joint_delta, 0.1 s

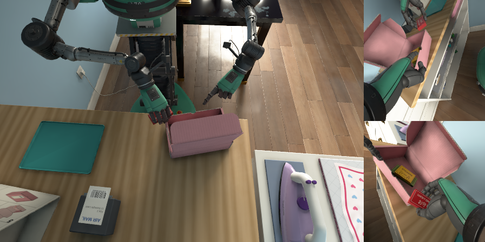R joints 77 21 -88 100 44 -65 54, 471 88 917, 0 0 -100, 84 54 0, 40, tips 16 17 124, 21 72 126, 4 72 125, -12 71 122, -28 69 109. L joints -26 54 23 119 82 -64 -42, 362 337 877, 1 -2 -100, -68 74 -2, 0, tips 32 -83 88, 27 -144 97, 5 -40 64, -10 -37 59, -21 -38 54. Torso joints 293. Base. Camera 849 172 1551, -47 -1 -88, 1 100 -2

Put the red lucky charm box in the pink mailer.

R509403501406503497501485t499513498i500493499m500496499r500497500l500500500 L499500502501501499500500t500500500i500500500m500500500r499501500l500500500 B500500500
